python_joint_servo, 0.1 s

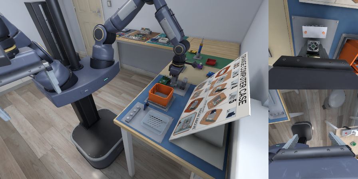R joints 5 1 2 108 -21 72 4, 363 -299 273, 0 0 -100, 0 -100 0, 110. L joints 13 46 -7 89 -22 42 3, 505 335 23, 0 0 -100, 7 -100 0, 39. Torso joints 532. Base. Camera 716 -312 484, -50 60 -62, 78 62 -4
right.servo_j([0.090, 0.015, 0.035, 1.877, -0.369, 1.251, 0.063])
right.gripper.move(0.110)
left.servo_j([0.220, 0.801, -0.115, 1.551, -0.384, 0.728, 0.051])
left.gripper.move(0.039)
torso.move(0.532)
base.move(0.000, 0.000, 0.000)

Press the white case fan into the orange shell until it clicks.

right.servo_j([0.090, 0.014, 0.035, 1.877, -0.369, 1.251, 0.062])
left.servo_j([0.177, 0.760, -0.134, 1.570, -0.366, 0.749, 0.127])
left.gripper.move(0.029)
